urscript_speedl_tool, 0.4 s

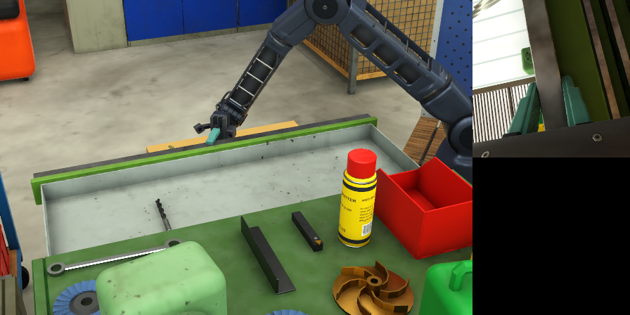R -91 864 1498, -27 -1 -96, 0 100 -1, 26. Camera 911, -1 52 86, 100 2 0

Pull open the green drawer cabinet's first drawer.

speedl(in_tool([0.007, 0.000, -0.010, 0.00, 0.00, 0.00]), a=5)
rq_move(255)
